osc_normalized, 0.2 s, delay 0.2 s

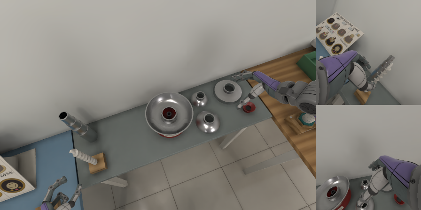R 669 -149 268, 14 63 -76, 98 -22 0, 96, tips 15 -12 123, 21 106 124, 4 106 125, -13 107 122. L 469 470 196, 82 -43 -37, -47 -88 -2, 46, tips 15 -17 124, 23 -78 125, 6 -77 125, -10 -40 66. Base. Camera 377 139 825, 47 -1 -88, -16 -98 -8

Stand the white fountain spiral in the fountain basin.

[0.000, 0.000, 0.000, 0.000, 0.000, 0.000, -1.00, 0.000, 0.000, 0.000, 0.000, 0.000, 0.000, 0.000, 0.000, 0.000, 0.000, 0.000, 0.000, 0.046, 0.003, -0.022, -0.004, -0.003, 0.007, 0.05, 0.000, 0.000, 0.000, 0.000, 0.000, 0.000, 0.000, 0.000, 0.000, 0.000, 0.000, 0.000, 0.000, 0.000, 0.000]
